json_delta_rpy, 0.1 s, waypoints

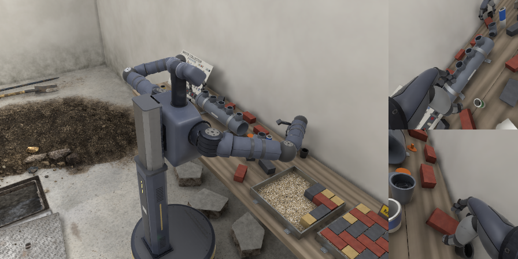R 676 -186 853, -1 0 -100, 72 70 -1, 66, tips 15 6 125, 24 87 125, 6 87 125, -10 41 66, -21 39 59. L 410 380 1008, 0 0 -100, -93 38 0, 54, tips 15 -13 125, 24 -81 126, 6 -81 125, -10 -40 66, -22 -39 59. Base. Camera -567 -1032 1875, 47 68 -56, 83 -55 2

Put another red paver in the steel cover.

{"right": {"position": {"x": 4.4, "y": 6.8, "z": -9.1}, "rotation": {"roll": 0.3, "pitch": -0.6, "yaw": -1.1}, "grip": 0.69, "thumb": {"thumb_x": 0.1, "thumb_y": -0.2, "thumb_z": 0.0}, "index": {"index_x": -0.7, "index_y": 0.5, "index_z": 0.7}, "middle": {"middle_x": 0.5, "middle_y": 0.9, "middle_z": 0.0}, "ring": {"ring_x": 0.0, "ring_y": -0.3, "ring_z": -0.5}, "little": {"little_x": 0.0, "little_y": 0.1, "little_z": -0.3}}, "left": {"position": {"x": -0.4, "y": -0.3, "z": 0.4}, "thumb": {"thumb_x": 0.2, "thumb_y": -0.2, "thumb_z": 0.2}, "index": {"index_x": 0.0, "index_y": 0.2, "index_z": 0.0}, "middle": {"middle_x": 0.2, "middle_y": -0.4, "middle_z": 0.0}, "ring": {"ring_x": -0.1, "ring_y": 0.3, "ring_z": -0.2}, "little": {"little_x": 0.7, "little_y": -0.1, "little_z": -1.7}}}
